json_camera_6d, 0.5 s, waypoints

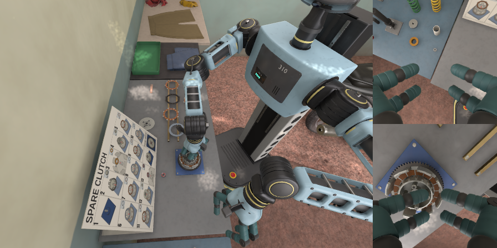R 36 119 759, 4 52 86, 66 -66 37, 15, tips 19 -15 109, 19 16 109, -19 15 109, -19 -16 109. L 108 277 490, -39 75 54, -43 -67 61, 41, tips 19 28 113, 19 -28 113, -19 -28 113, -19 28 113. Base. Camera 1450, 4 -58 -81
{"right": {"position": [0.036, 0.119, 0.759], "rotation": [-0.754, -0.547, 0.363, 0.656, -0.658, 0.370], "gripper": 0.015, "thumb": [0.019, -0.015, 0.109], "index": [0.019, 0.016, 0.109], "middle": [-0.019, 0.015, 0.109], "ring": [-0.019, -0.016, 0.109]}, "left": {"position": [0.108, 0.277, 0.490], "rotation": [-0.813, -0.004, -0.582, -0.432, -0.666, 0.608], "gripper": 0.041, "thumb": [0.019, 0.028, 0.113], "index": [0.019, -0.028, 0.113], "middle": [-0.019, -0.028, 0.113], "ring": [-0.019, 0.028, 0.113]}, "base": [0.000, 0.000, 0.000]}

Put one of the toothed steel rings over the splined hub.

{"right": {"position": [0.037, 0.104, 0.740], "rotation": [-0.754, -0.548, 0.363, 0.656, -0.659, 0.369], "gripper": 0.015, "thumb": [0.019, -0.015, 0.109], "index": [0.019, 0.015, 0.109], "middle": [-0.019, 0.015, 0.109], "ring": [-0.019, -0.016, 0.109]}, "left": {"position": [0.108, 0.277, 0.490], "rotation": [-0.813, -0.004, -0.582, -0.432, -0.666, 0.608], "gripper": 0.041, "thumb": [0.019, 0.029, 0.113], "index": [0.019, -0.029, 0.113], "middle": [-0.019, -0.029, 0.113], "ring": [-0.019, 0.028, 0.113]}, "base": [0.000, 0.000, 0.000]}
